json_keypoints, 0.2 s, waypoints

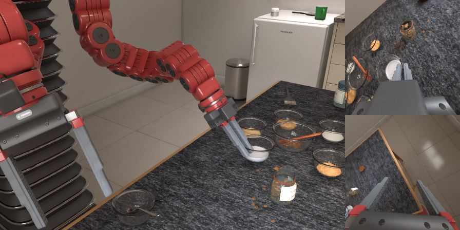R 684 -357 1007, 43 6 -90, -53 -79 -30, 80. L 688 164 837, 63 10 -77, -27 -90 -34, 7. Camera 1006 -560 1296, -55 72 -42, 79 61 -1
{"right": {"points": [632.4, -364.2, 1114.9, 710.1, -317.4, 1021.8, 657.0, -396.5, 991.4]}, "left": {"points": [613.1, 152.0, 929.5, 684.7, 152.1, 832.2, 691.9, 176.2, 841.3]}}

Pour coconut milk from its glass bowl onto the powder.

{"right": {"points": [632.3, -364.3, 1114.9, 710.0, -317.6, 1021.8, 656.9, -396.7, 991.5]}, "left": {"points": [615.8, 157.0, 969.0, 688.7, 160.0, 873.1, 694.0, 178.4, 879.9]}}
